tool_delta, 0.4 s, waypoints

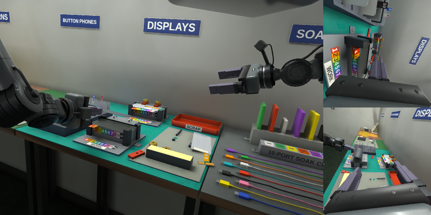R 189 65 650, -80 26 54, 43 -38 82, 94. L -198 206 662, 38 22 90, 9 -98 20, 0. Base. Camera 316, 3 25 97, 99 -10 0

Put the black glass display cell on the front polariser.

R500500500 L483473504488501500500 B500500500
